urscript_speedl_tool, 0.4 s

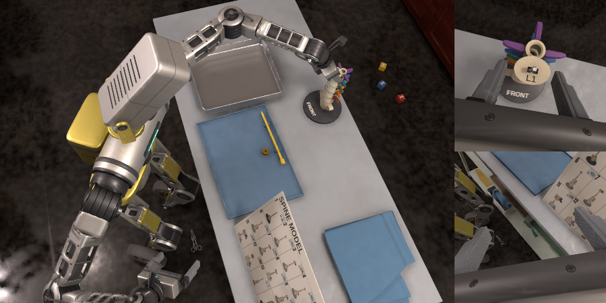R -129 1215 217, 41 60 69, 91 -32 -26, 110. L 405 1231 894, 54 82 17, 31 0 -95, 59. Base. Camera 1477, 1 91 42, 100 -1 0

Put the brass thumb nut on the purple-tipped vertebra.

speedl(in_tool([0.000, 0.000, 0.000, 0.00, 0.00, 0.00]), a=5) # right
rq_move(0) # right
speedl(in_tool([-0.092, 0.029, -0.119, 0.00, -0.13, -0.02]), a=5) # left
rq_move(140) # left
set_base([0.000, 0.000, 0.000])
